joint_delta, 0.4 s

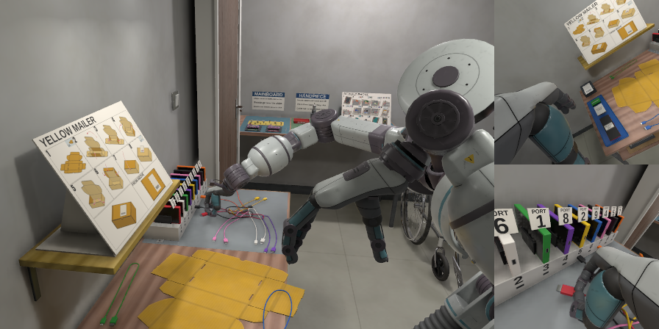R joints 117 59 -112 91 -133 62 -61, 834 -473 36, 23 16 -96, 47 -88 -4, 0, tips 25 51 132, 28 64 134, 9 56 79. L joints 25 82 51 130 92 -101 35, 458 449 479, 0 0 -100, -100 0 0, 119, tips 21 14 152, 30 -130 154, 6 -130 154. Torso joints 422. Base. Camera 566 998 825, 7 -94 -35, -100 -8 2

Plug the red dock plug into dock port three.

R489432509447532618641501t504523486i504480487m500500500 L501501501499502500500500 T499 B500500500
